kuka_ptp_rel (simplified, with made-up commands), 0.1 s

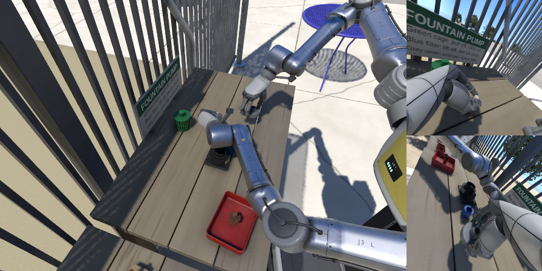R joints 89 109 -113 136 80 -25 8, 470 -403 78, 0 0 -100, 79 62 0, 50, tips 13 16 134, 26 83 135, 7 83 136, -11 46 60. L joints 69 -2 -65 65 61 -26 69, 621 -382 65, -38 -76 -53, -90 44 0, 0, tips 17 -39 134, 18 -62 135, 7 -48 71, -11 -45 63. Torso joints 676. Camera 604 348 729, 7 -67 -74, -100 -9 -1

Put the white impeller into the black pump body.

R: GRIP(35.4)
L: SET_ring({ring_x 0.0, ring_y -0.6, ring_z -1.0})
